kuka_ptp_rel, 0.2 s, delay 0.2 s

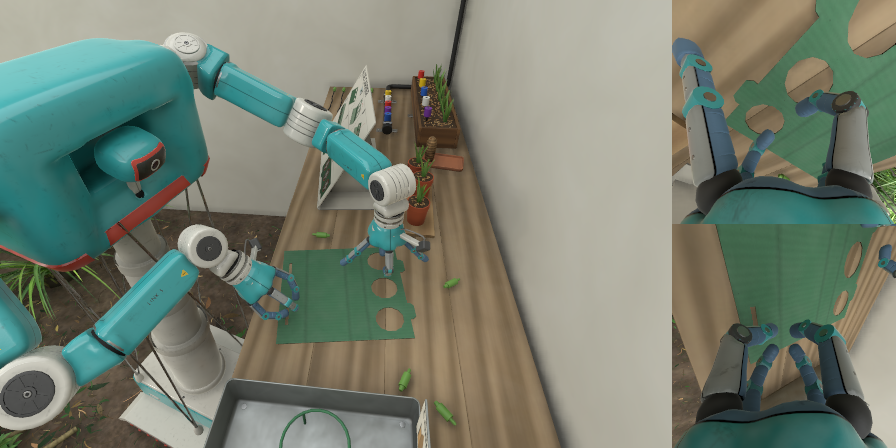R joints 38 21 -55 111 18 -82 91, 448 -24 51, 54 27 -79, 82 -38 43, 22, tips 0 -18 124, 18 0 123, 0 17 123, -18 0 123. L joints 65 21 -49 51 -121 89 -29, 584 170 39, 1 -1 -100, 46 -89 1, 36, tips 0 25 111, 93 0 112, 0 -25 111, -93 0 112. Torso joints 506. Camera 728 -400 656, -32 69 -65, 91 41 -1

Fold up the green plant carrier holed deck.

R: PTP_REL {A1 -0.89, A2 -0.09, A3 -0.60, A4 -1.07, A5 -0.94, A6 1.54, A7 -0.12}
R: GRIP(22.4)
L: PTP_REL {A1 -0.51, A2 -0.31, A3 -0.35, A4 -0.47, A5 -0.20, A6 -0.86, A7 -0.15}
L: GRIP(36.4)
